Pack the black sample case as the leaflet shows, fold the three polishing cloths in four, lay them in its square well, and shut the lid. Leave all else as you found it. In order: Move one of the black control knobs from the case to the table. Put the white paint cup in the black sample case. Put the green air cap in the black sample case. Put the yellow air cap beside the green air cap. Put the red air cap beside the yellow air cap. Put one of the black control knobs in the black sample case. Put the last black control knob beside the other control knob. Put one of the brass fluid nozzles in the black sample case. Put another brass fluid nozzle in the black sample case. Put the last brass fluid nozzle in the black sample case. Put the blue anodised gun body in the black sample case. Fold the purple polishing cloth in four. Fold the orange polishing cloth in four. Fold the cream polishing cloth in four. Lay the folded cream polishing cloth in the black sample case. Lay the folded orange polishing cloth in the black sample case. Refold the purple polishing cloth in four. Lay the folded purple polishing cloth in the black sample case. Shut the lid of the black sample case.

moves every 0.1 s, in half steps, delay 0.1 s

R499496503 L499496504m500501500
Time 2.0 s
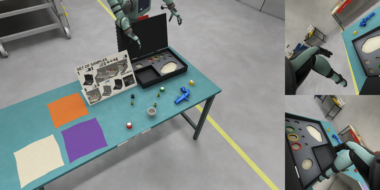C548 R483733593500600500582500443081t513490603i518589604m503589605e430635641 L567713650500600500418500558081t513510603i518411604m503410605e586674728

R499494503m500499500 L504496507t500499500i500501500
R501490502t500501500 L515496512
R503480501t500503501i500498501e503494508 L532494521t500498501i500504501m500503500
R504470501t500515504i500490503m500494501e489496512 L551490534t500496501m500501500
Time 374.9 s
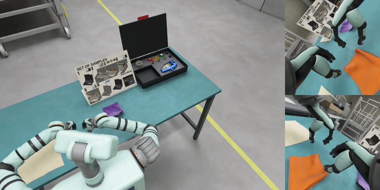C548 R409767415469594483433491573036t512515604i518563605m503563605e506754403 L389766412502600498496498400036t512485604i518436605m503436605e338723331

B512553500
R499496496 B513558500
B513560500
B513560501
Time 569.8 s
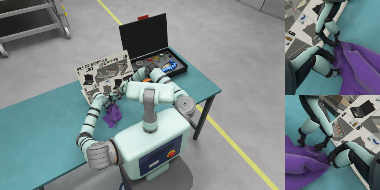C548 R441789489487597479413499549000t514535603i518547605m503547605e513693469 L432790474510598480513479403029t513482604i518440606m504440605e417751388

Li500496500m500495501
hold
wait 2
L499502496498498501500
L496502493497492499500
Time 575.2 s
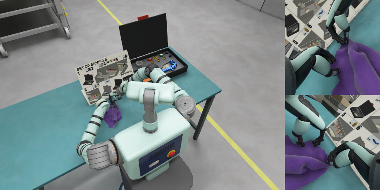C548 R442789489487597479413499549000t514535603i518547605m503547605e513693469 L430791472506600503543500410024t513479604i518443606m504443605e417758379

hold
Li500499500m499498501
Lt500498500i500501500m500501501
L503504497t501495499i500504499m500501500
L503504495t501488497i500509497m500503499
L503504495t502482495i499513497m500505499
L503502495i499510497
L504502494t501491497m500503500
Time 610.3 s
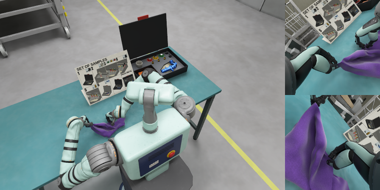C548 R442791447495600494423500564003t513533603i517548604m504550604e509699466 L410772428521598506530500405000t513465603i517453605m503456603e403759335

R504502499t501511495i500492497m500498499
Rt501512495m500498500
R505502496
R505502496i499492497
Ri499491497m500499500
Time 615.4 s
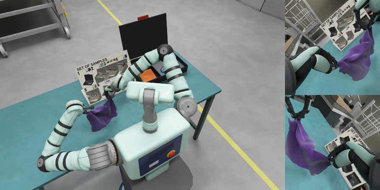C548 R446737456496600494420501560000t513537603i519546604m504545603e529656464 L413736427516598508545500411000t513465603i517454605m503456603e383731348

R480476517500488500500 L494476496499484503500
R478480518500488500500 L494478496499484503500
R478480518499488503500 L492478496499484503500
R478480518499488503500 L494478496498484501500
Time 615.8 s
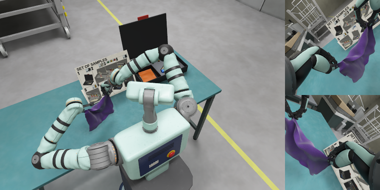C548 R440731460497600494415501553000t513537603i519546604m504545603e529657465 L411731426513599509556500417000t513465603i517454605m503456603e380723349

R479480520501488502500 L494478496498484501500e494474506
R478480518501488502500 L494480496499484503500e494474506
R478482516499488503500 L495482497499484503500
R478484516498486501500i498490496 L493482498501484502500
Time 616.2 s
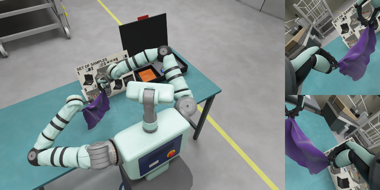C548 R436727464497600493411500545000t513537603i519546604m504545603e528660466 L409727426512599510565500424000t513465603i517454605m503456603e379715349

R478488516500488500500 L495488497500486500500
R479494513501490502500 L495494497500488500500
R478498511501490502500 L497498499500488500500
R478500511501490502500 L498500501500488500500
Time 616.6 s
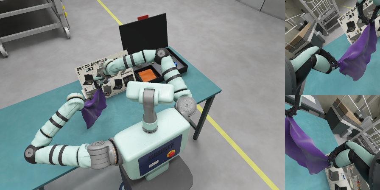C548 R430725467498600492407501537000t512537602i517546605m504545603e525665468 L407725425510599511573500432000t513465603i517454605m503456603e378710349

R478500511501490502500 L496500501500488500500
R478502509500490500500 L496500501500486500500
R478502509500490500500 L498500501501486502500
R478500511501490502500 L497500499501488502500
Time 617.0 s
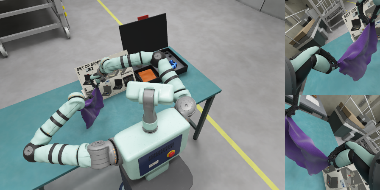C548 R423726470499600491404501528000t512537602i517546605m504545603e520671468 L405726426509599512580500440000t513465603i517454605m503456603e377707350

R478500511501490502500 L497500499500488500500
R480500511501490502500 L498500501500488500500
R484502508501492502500 L500498500500490500500
R485500507501492502500 L500500500500490500500
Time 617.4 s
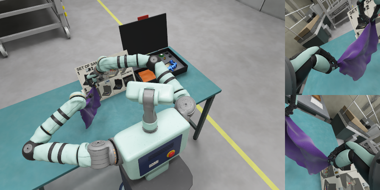C548 R418726473499600491402501520000t512537602i517546605m504545603e515677467 L404726426507599513586501448000t513465603i517454605m503456603e377704351

R491498505 L500498500500492500500
R497498503500498500500
R500498500500498500500
hold
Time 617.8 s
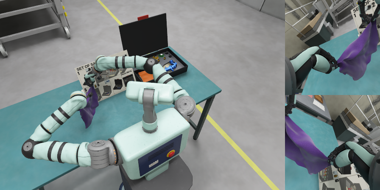C548 R415727474499600491401501516000t512537602i517546605m504545603e512681466 L403727426507599513588500453000t513465603i517454605m503456603e377703352

hold
hold
hold
hold
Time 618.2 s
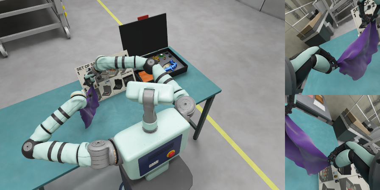C548 R415727474499600491401501516000t512537602i517546605m504545603e511681466 L403727426507599513588500453000t513465603i517454605m503456603e377703352

hold
hold
hold
hold
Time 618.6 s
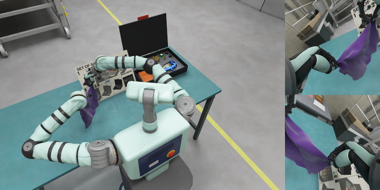C548 R415727474499600491401501516000t512537602i517546605m504545603e511681466 L403727426507599513588500453000t513465603i517454605m503456603e377703352

hold
R494506502 L494508500500498500500e503518501
R487516506 L485518501e503532495
R485520507501500502500 L481520500e501532489
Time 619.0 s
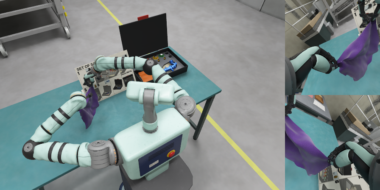C548 R414728475499600491401501516000t512537602i517546605m504545603e510682466 L402728426507599513589500454000t513465603i517454605m503456603e377704352

R485520507 L483518499e501528489
R487518506 L487518498499500503500e502526493
R495516504503500501500 L493516498
R504518501 L503518497
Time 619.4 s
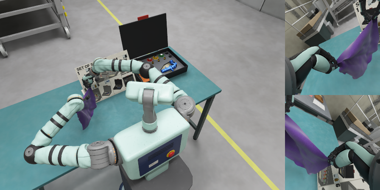C548 R410733476499600491401500515000t512537602i517546605m504545603e506686463 L398733426506599512589500454000t513465603i517454605m503456603e378710349

R514516497 L511516496
R520514498 L517514494
R522514497 L521514493
R523516494e516498511 L523516494
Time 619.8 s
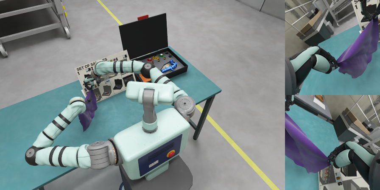C548 R412738476498600492401499515000t512537602i517546605m504545603e508688465 L400738425506599512589500454000t513465603i517454605m503456603e378713348

R525516494e516496511 L525516494
R528514495499500498500 L525514492499500498500
R529512492499498496500 L527512491499500496500
R529512492499498496500 L529512492497500497500
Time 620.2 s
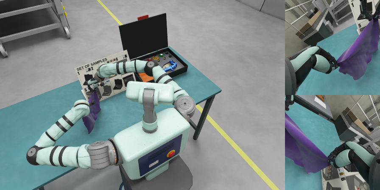C548 R417742475499600492401500515000t512537602i517546605m504545603e513687468 L405742424507599512589499454000t512465603i517454605m503456603e378714349

R529512492498500494500 L529512492497500497500
R529512492 L530510494498502494500
R529512492499500496500 L529512492498502494500i499513495
R529512492500500494500 L529514492497500497500
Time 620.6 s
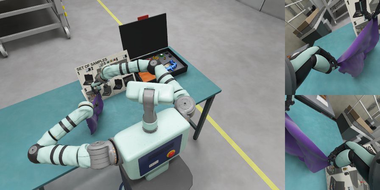C548 R423745474502600491401503515000t512537602i517546605m504545603e517686471 L411745423510599510588496453000t512465603i517454605m503457603e379715352

R529514492500498494500 L529512492497500497500
R529516492499498496500 L527514493499500496500t503486494e506518511
R527518493499500496500 L527518493498502494500m500502500
R525518494498500494500 L527520493496502495500
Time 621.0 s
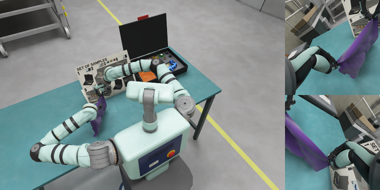C548 R429749472506599491401507514000t512537602i517546605m504545603e520685472 L416749421513599509588492453000t512465603i516454605m503457603e379716354

R525520492498500494500 L525520494497500497500
R525520494500500494500 L525520494499500496500t503485494
R525520494500498494500 L525520492498500494500
R525520494499498496500 L525520492496502495500
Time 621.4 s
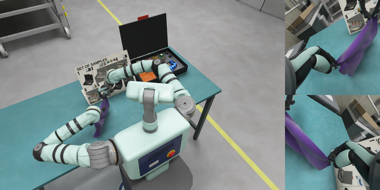C548 R433754471510599490402511514000t512537602i517546605m504545603e523686473 L421754420516598507588489453000t512465603i516454605m503458603e381720356

R525520494499500496500 L525520494497502497500i500514495
R525522494498500494500 L525520494499500496500
R525522494500500494500e501504502 L525520494498500494500i500514494m501502499
R525520494500500494500e503500501 L525520492496502495500t503484493i500514494
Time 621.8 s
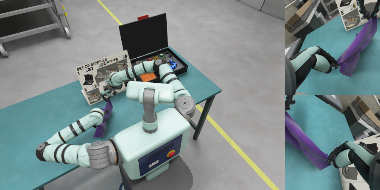C548 R439760470514598489402515514000t512537602i517546605m504545603e525687475 L427760419520598505587485453000t512465603i516454606m503458603e382724358

R525518492 L523520492497502497500
R521516493499500496500i500489496 L522516495499500496500e510526505
R520514496 L520514496499500496500
R516510497499500496500 L515510495
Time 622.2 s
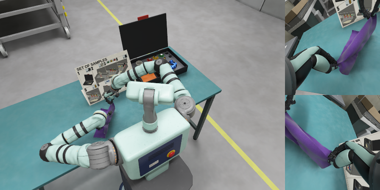C548 R444765469517598489403519514000t512537602i518546605m504545603e526687475 L432765418523597503586481452000t511465603i516454606m504459603e384728360

R509506497 L509504497499500498500
Rm500497499 L506500498
R503498497
hold
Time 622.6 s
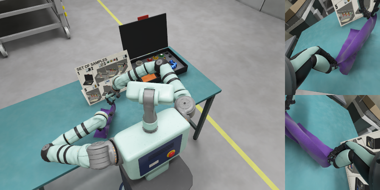C548 R445766468519598488403520514000t513537603i519546605m504546603e527688476 L433766417524597502585480452000t511465603i516454606m504459603e385730360

Rt502514494
L504498499
R496502499501498502500 L501504497
R487508498501496504500 L499510498
R484512497502496506500i498489495 L499514498
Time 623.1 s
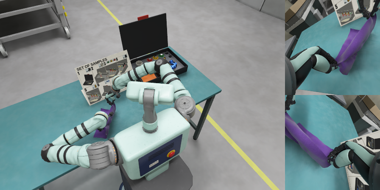C548 R445766468519598489403520513000t513537603i519546605m504545604e527689476 L433767417524597502585480452000t511465603i516454606m504459603e385731359

R485512499500496506500 L500514500
R485512499500494506500 L500514500
R487512498502494506500 L499514498
R485514501501496504500 L497514499
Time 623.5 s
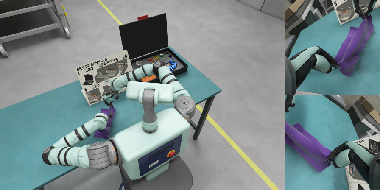C548 R441770468515598490402516509000t512537603i518546605m504545604e525693475 L433771417525597502585479452000t511465603i516454606m504459603e386734358

R484516501501496502500 L496514499500498500500
R483516499501494502500 L496514501500496500500
R482516502501494502500 L494516500500496500500e508518487
R482516504501496502500 L494516500
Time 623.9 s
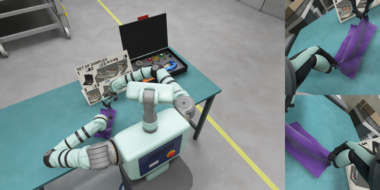C548 R437773468514599491401514506000t512537603i518546605m504545604e521698474 L431774418525597502586479453000t511465603i516454606m504459603e387737355

R484516501501496502500 L494514500502496499500
R485514501500496500500 L496512499
R488510502500496500500 L496510501500498500500
R494508500 L498506501
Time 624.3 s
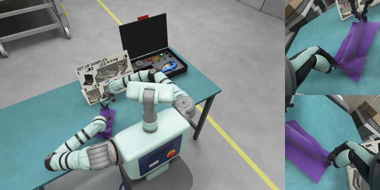C548 R432778469514599491401514502000t512537603i518546605m504545604e517704472 L429779418525597504587479456000t511465603i516454606m504459603e388740352

R496504499501498502500 L500504500
hold
hold
hold
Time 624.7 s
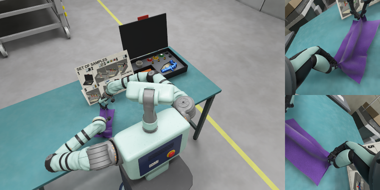C548 R431780469514599491401514500000t512537603i518546605m504545604e516707471 L429780418525597503587479456000t511465603i516454606m504459603e388741351

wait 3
R502498499 L501498497501498502500
R496500501501500502500 L497500499
R487504500501498504500 L492504501501496504500
R485506501501498504500 L488506502502496506500
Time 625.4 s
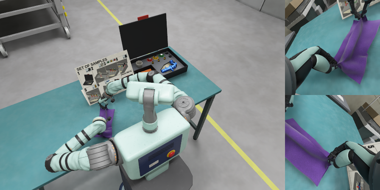C548 R430780470513599491401513500000t512537603i518546605m504545604e516707470 L428780418524597504588480457000t511465603i516454606m504459603e389741351

R486508503499498504500 L490506501502496506500
R484506501500498506500 L489504499501496504500
R485506501 L490504501501496504500
R487506500502500506500 L490506501502496506500
